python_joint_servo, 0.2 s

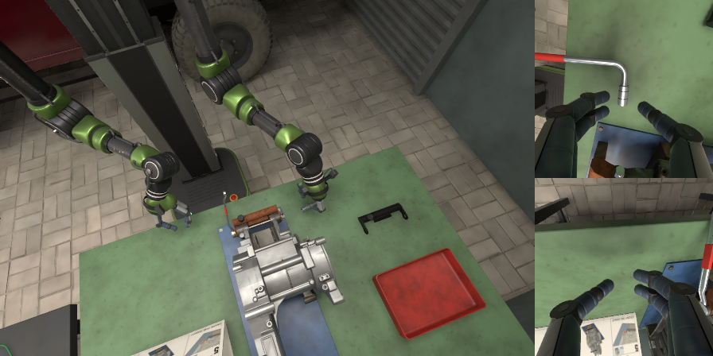R joints -41 -6 97 -41 -97 -44, 437 -43 852, 42 11 -90, -4 99 10, 27, tips 0 -22 146, 12 21 147, -12 21 147. L joints 24 4 90 12 -55 160, 523 396 857, 0 1 -100, 99 14 0, 38, tips 0 28 146, 12 -27 147, -12 -27 147. Torso joints 725. Base. Camera 781 184 1682, -43 12 -90, 36 93 -5
right.servo_j([-0.721, -0.100, 1.697, -0.714, -1.694, -0.766])
right.gripper.move(0.027)
right.move_thumb(0.000, -0.022, 0.146)
right.move_index(0.012, 0.021, 0.147)
right.move_middle(-0.012, 0.021, 0.147)
left.servo_j([0.423, 0.068, 1.568, 0.216, -0.968, 2.800])
left.gripper.move(0.038)
left.move_thumb(0.000, 0.028, 0.146)
left.move_index(0.012, -0.027, 0.147)
left.move_middle(-0.012, -0.027, 0.147)
torso.move(0.725)
base.move(0.000, 0.000, 0.000)

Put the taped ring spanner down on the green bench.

right.servo_j([-0.731, -0.094, 1.691, -0.716, -1.703, -0.761])
right.move_thumb(0.000, -0.022, 0.145)
right.move_index(0.012, 0.021, 0.146)
right.move_middle(-0.012, 0.022, 0.147)
left.servo_j([0.433, 0.072, 1.559, 0.227, -0.967, 2.788])
left.move_index(0.012, -0.028, 0.146)
base.move(-0.002, 0.030, -0.007)
